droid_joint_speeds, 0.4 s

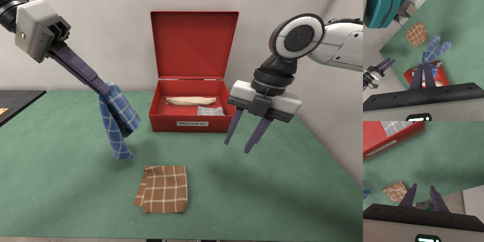R joints 106 47 -93 113 115 -92 -83, 362 -162 969, -17 11 -98, -51 -86 -1, 46. L joints 108 57 -81 91 126 -95 23, 447 211 1094, -3 -51 -86, 34 81 -49, 9. Torso joints 310. Base. Head 0 46. Camera 151 0 1280, 70 0 -72, 0 -100 0

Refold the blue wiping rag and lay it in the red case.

[-0.01, 0.01, -0.02, -0.14, 0.23, 0.16, 0.24, 0.64, 0.04, -0.19, 0.07, -0.29, 0.03, -0.28, -0.49, 0.95, -0.001, 0.000, 0.000, 0.000, 0.00, 0.00]
